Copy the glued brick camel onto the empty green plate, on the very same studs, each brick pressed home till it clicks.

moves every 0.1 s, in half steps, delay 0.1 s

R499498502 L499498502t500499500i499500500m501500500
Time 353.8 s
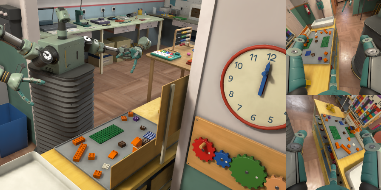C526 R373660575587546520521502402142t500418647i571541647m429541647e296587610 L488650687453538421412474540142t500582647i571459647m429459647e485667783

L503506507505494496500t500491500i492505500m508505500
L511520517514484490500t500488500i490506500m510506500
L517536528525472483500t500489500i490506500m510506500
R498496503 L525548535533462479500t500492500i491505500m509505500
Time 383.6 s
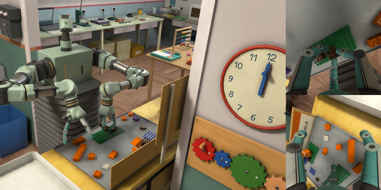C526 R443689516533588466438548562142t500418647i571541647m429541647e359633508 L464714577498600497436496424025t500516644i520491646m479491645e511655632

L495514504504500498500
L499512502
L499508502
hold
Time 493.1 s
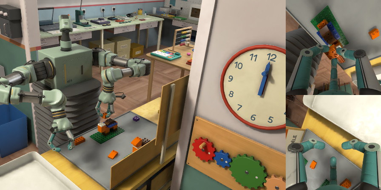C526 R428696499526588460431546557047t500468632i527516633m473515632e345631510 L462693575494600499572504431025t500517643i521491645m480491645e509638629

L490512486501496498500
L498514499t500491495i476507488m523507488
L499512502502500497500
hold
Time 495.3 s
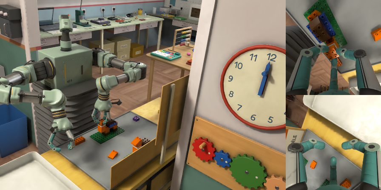C526 R428696499526588460431546557047t500468632i527516633m473515632e345631510 L460700572496600505574507433025t500516643i521490645m480491645e506641624

hold
Li476507488
hold
Lm524506488
Lt500495498i482507492m518507492
L501504503t500498499i493502498m507502498
L501500503t500501500i501500500m499500500
L501498503t500502500i501499500m498499500
L499492504t500503500i502499500m498498500
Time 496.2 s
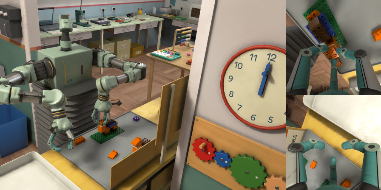C526 R428696499526588460431546557047t500468632i527516633m473515632e345631510 L460701571496600506574507433028t500517643i523490645m478490645e506641624

L499474504t500504500i503498500m497498500
L503456499500494500500t500516502i511492501m489492501
L518446473499472497500t500518503i511491501m488491501
L534450441501446496500t500515503i508493501m491493501
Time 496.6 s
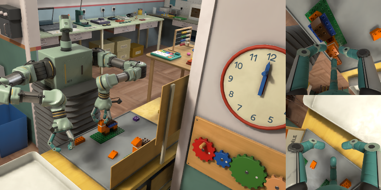C526 R428696499526588460431546557047t500468632i527516633m473515632e345631510 L460697571496600506575507434046t500528644i529485646m472486646e506639624

L548468417500422493500t500508502
L553488408500408493500
L554506411500400493500t500502500m499499500
L552516417499398494500
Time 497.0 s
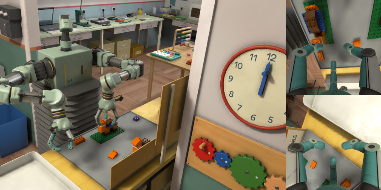C526 R428696499526588460432546557047t500468632i527516633m473515632e345631510 L469693556497600505598504480064t500539647i535480646m465481646e500636618

L549524422497398493500
L544534426497398493500
L540550433497398493500
L534568441496400495500
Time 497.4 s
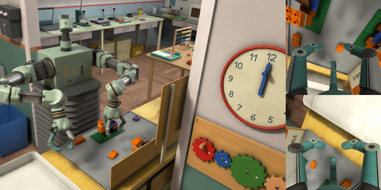C526 R428696499526588460431546557047t500468632i527516633m473515632e345631510 L477698542498600503592501539065t500540647i535480646m465480646e492641610

L528584454496404495500e450572467
L521592468496414495500e454578472
L514584483497434498500
L506566494497454498500
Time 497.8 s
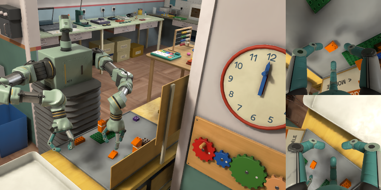C526 R428696499526588460432546557047t500468632i527516633m473515632e345631510 L481713535499600501561500579065t500540647i535480646m465480646e485652606

L502538501
L498516503498490499500
hold
hold
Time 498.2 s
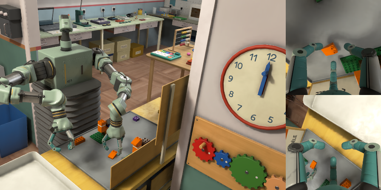C526 R428696499526588460431546557047t500468632i527516633m473515632e345631510 L482718535500600500553500585065t500540647i535480646m465480646e484656606

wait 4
L501494506
hold
hold
hold
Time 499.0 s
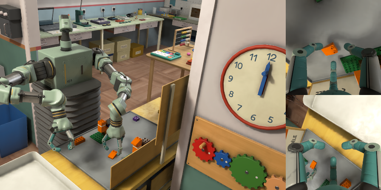C526 R428696499526588460431546557047t500468632i527516633m473515632e345631510 L482718535500600500553500585065t500540647i535480646m465480646e484656606

L499514504500498500500t500496500i496502500m504502500
L499530504t500488500i490506500m510505500
L498538506t500488500i490506500m510506500
L499528504t500488500i490506500m510506500
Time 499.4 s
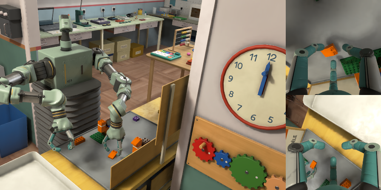C526 R428696499526588460431546557047t500468632i527516633m473515632e345631510 L482721535500600500552500585051t500533647i529484647m470483647e484657606

L499514504t500489500i490505500m510506500
Lt500497499i496502499m504502499
Lt500492496i489506495m511506495
Lt500488494i481510490m519510490
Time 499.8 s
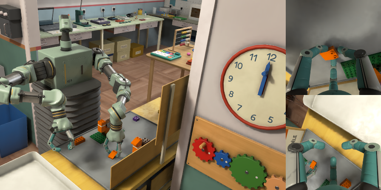C526 R428696499526588460431546557047t500468632i527516633m473515632e345631510 L482724535500600500552500585033t500522646i522488647m477488647e483659606

Lt500484492i477512487m523512487
Lt500489495
hold
hold
Lm522509489
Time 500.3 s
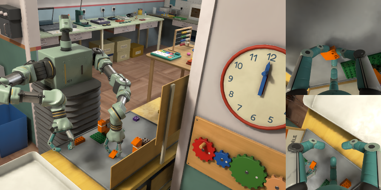C526 R428696499526588460431546557047t500468632i527516633m473515632e345631510 L482724535500600500552500585025t500516643i521492645m479491645e483660606

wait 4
L498474506
L496446509498502499500
L490408522497504501500i477508488m523508489
L481386540495508504500
L466382566496510507500
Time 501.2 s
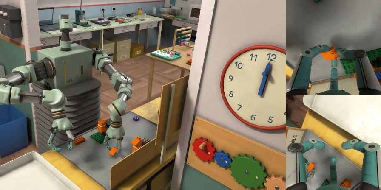C526 R428696499526588460431546557047t500468632i527516633m473515632e345631510 L481717536500600500553500585025t500516643i521491645m479491645e486656607

L454392587496514507500
L442410610496514507500
L432426625494516506500
L430440631494514506500
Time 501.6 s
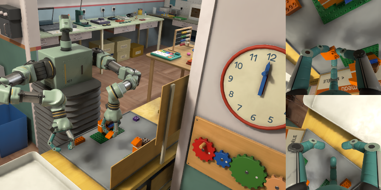C526 R428696499526588460431546557047t500468632i527516633m473515632e345631510 L475699548497600496558505581025t500516643i520491645m479491645e499648617

L432452628496512507500
L444468607498508506500
L456484581499506504500
L472498549
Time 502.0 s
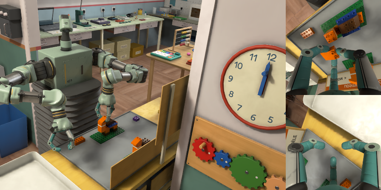C526 R428696499526588460431546557047t500468632i527516633m473515632e345631510 L463690570494600493564510576025t500516643i520491645m479491645e509647629

L486508524503502499500
L494512508
L498512503504500498500
L499508502
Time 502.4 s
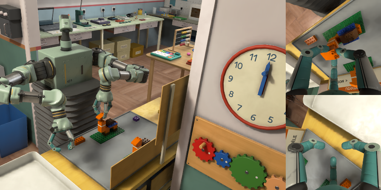C526 R428696499526588460431546557047t500468632i527516633m473515632e345631510 L460692574494600494565509576025t500516643i520491645m479491645e509649629

hold
hold
Li476508488m524507488
hold
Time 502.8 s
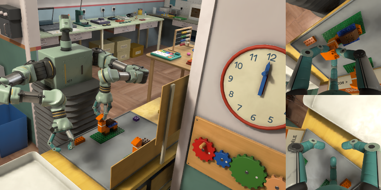C526 R428696499526588460431546557047t500468632i527516633m473515632e345631510 L460692574494600495565508576025t500516643i520491645m479491645e509649629

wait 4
L499498502
hold
hold
hold
L501502503t500491496i476507488
L501506503501498498500
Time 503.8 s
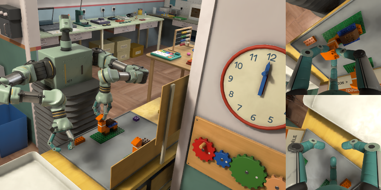C526 R428696499526588460431546557047t500468632i527516633m473515632e345631510 L460693574494600495565508576025t500516643i521491645m479490645e509649628

L501510503
L501510503502498497500
L499510502
L499510502504500498500
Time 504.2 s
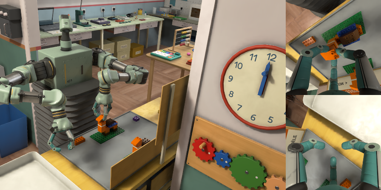C526 R428696499526588460431546557047t500468632i527516633m473515632e345631510 L460694574495600496564507576025t500516643i520491645m479490645e509649628

L499510502
L499510502504500498500
L498512503
L499514504i475506488
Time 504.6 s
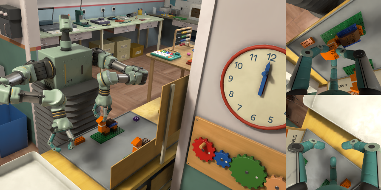C526 R428696499526588460431546557047t500468632i527516633m473515632e345631510 L460696574496600498564504576025t500515643i520491645m479490645e508650627

L499514504
hold
Lt500492496
hold
hold
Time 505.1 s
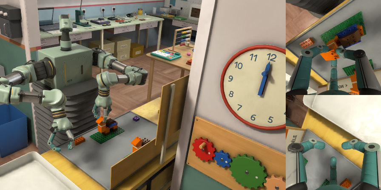C526 R428696499526588460431546557047t500468632i527516633m473515632e345631510 L460697574497600498564504576026t500516643i521491645m479490645e508650627

L501504503t500496498i487504495m513504495
L501502503t500500501i499500500m501500500
L501500503t500501500i501499500m499499500
L499494504t500503500i502499500m498499500
L499478504t500504500i502498500m497498500
L498454506498500499500t500511501i506495500m493495500
L498424521493500496500t500520502i514490501m486490501
L500408543487500494500t500527502i520487501m480487501e516450520
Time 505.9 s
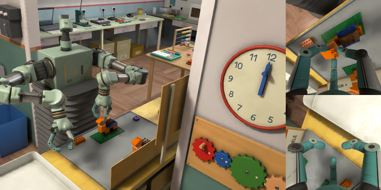C526 R429696499526588460431546557047t500468632i527516633m473515632e345631510 L460693574497600498564504577040t500525644i526487646m473486645e508646627

L503416583481500490500t500527502i520487501m480487501
L505440616474500488500m487492500
L506468633476500486500m494496500
L506488629477500487500t500503500
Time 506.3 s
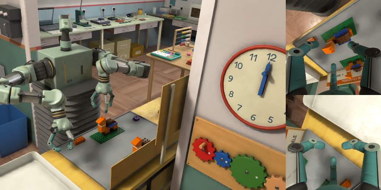C526 R428696499526588460431546557047t500468632i527516633m473515632e345631510 L461681587503599486565509576093t500554647i547473647m452473647e514641637

L503504600484500492500
L501514570
L499514538497500498500
hold
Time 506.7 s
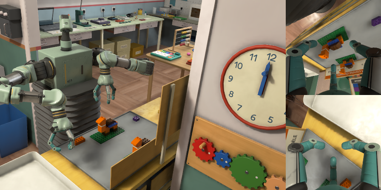C526 R428696499526588460431546557047t500468632i527516633m473515632e345631510 L462681602508597477565513575095t500556647i548472647m452473647e518642644

L500502507
hold
hold
hold
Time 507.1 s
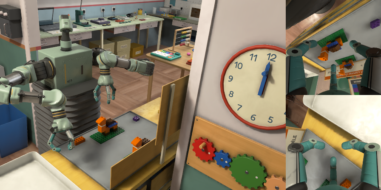C526 R428696499526588460431546557047t500468632i527516633m473515632e345631510 L462682604508597477565512575095t500556647i548472647m452473647e518643645

hold
hold
hold
hold
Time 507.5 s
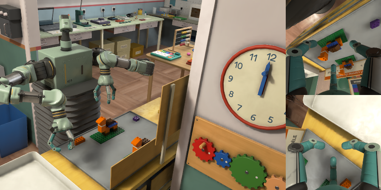C526 R428696499526588460431546557047t500468632i527516633m473515632e345631510 L462682604508597477565512575095t500556647i548472647m452473647e518643645

hold
hold
hold
hold
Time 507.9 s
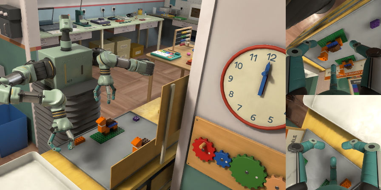C526 R428696499526588460431546557047t500468632i527516633m473515632e345631510 L462682604508597477565512575095t500556647i548472647m452473647e518643645

done
